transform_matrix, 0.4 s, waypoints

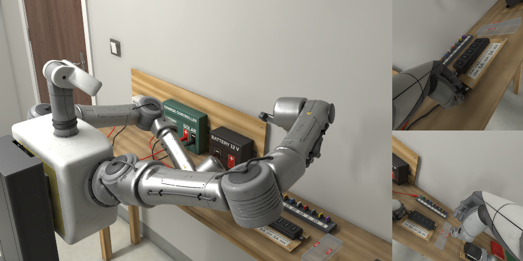R 545 -447 1199, 0 0 -100, 100 0 0, 25, tips 15 30 134, 26 71 135, 7 71 135, -11 44 71. L 568 -227 876, 1 -6 -100, -91 42 -4, 10, tips 16 -37 133, 26 -63 135, 7 -64 135, -11 -44 69. Base. Camera -428 -1021 1859, 62 64 -45, 72 -69 1
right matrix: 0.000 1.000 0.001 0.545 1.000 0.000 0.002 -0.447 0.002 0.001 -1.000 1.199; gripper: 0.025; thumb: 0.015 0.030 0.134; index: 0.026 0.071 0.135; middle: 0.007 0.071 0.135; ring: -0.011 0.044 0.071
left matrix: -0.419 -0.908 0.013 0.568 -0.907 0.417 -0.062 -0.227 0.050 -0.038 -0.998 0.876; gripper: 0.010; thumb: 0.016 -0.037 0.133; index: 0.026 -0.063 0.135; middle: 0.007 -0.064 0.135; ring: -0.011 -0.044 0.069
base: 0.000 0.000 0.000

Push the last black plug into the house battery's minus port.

right thumb: 0.015 0.029 0.134; index: 0.026 0.071 0.136; middle: 0.007 0.072 0.135
left matrix: -0.418 -0.908 0.013 0.568 -0.907 0.417 -0.062 -0.227 0.050 -0.038 -0.998 0.882; gripper: 0.000; thumb: 0.019 -0.062 0.123; index: 0.023 -0.048 0.129; middle: 0.006 -0.052 0.129; ring: -0.011 -0.044 0.064
